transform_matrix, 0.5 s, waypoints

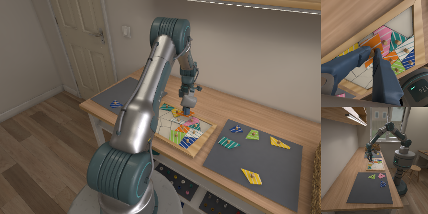R 628 -11 901, -15 -8 -99, -88 -45 17, 12. Base. Camera -176 -191 1580, 72 30 -62, 38 -92 -1
matrix: 0.458 -0.877 -0.147 0.628 -0.889 -0.451 -0.080 -0.011 0.004 0.167 -0.986 0.901; gripper: 0.012
base: 0.000 0.000 0.000

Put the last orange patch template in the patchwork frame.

matrix: 0.504 -0.852 -0.144 0.631 -0.864 -0.496 -0.088 -0.002 0.003 0.169 -0.986 0.891; gripper: 0.009
